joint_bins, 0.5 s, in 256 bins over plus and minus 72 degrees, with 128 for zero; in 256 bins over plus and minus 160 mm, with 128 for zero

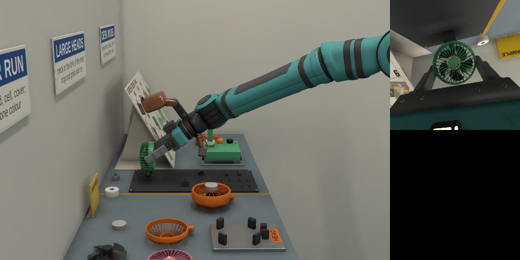R joints 4 9 107 66 33 -85, 866 53 87, 69 44 -57, -54 84 0, 85. Base. Camera 77 1109 509, 50 -83 -26, -86 -52 1

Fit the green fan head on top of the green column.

141 125 121 119 143 133 174 128 128 128
